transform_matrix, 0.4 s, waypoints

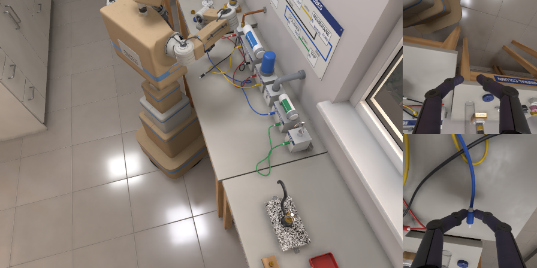R 370 -51 72, 19 13 -97, -87 48 -11, 7, tips 0 -11 144, 0 13 145. L 317 244 125, 31 -4 -95, 25 97 4, 24, tips 0 21 146, 0 -19 146. Base. Camera -566 -1097 1328, 32 42 -85, 73 -69 -6
right matrix: -0.453 -0.872 0.188 0.370 -0.869 0.478 0.126 -0.051 -0.200 -0.106 -0.974 0.072; gripper: 0.007; thumb: 0.000 -0.011 0.144; index: 0.000 0.013 0.145
left matrix: -0.914 0.255 0.315 0.317 0.255 0.966 -0.042 0.244 -0.315 0.042 -0.948 0.125; gripper: 0.024; thumb: 0.000 0.021 0.146; index: 0.000 -0.019 0.146
base: 0.000 0.000 0.000

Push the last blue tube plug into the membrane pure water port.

right matrix: -0.816 -0.478 0.324 0.404 -0.456 0.878 0.146 -0.110 -0.354 -0.029 -0.935 0.089; gripper: 0.000; thumb: 0.000 0.020 0.124; index: 0.000 -0.033 0.111
left matrix: -0.915 0.254 0.315 0.317 0.254 0.966 -0.042 0.244 -0.315 0.042 -0.948 0.125; index: 0.000 -0.020 0.146
